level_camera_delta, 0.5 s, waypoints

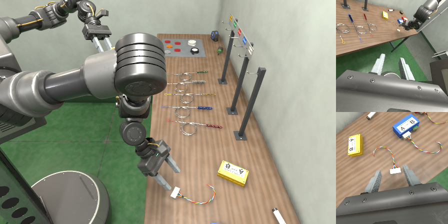R 23 653 399, 58 76 -28, -44 1 -90, 60. L -260 457 894, 47 54 -70, -66 -31 -68, 40. Camera 1534, 1 67 74, 100 -2 0

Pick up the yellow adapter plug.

R517565486499503501500 L500500500
